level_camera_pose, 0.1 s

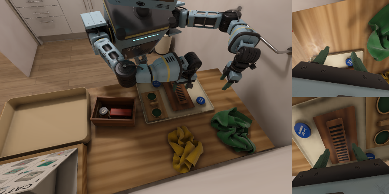R 233 637 478, 1 100 0, -97 1 -23, 70. L 483 599 495, 0 100 1, -16 1 -99, 69. Base. Camera 1519, 3 84 54, 100 -4 0
R558659369501600500403501477070 L621650374500600501484501401069 B500500500

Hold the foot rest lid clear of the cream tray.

R558660369
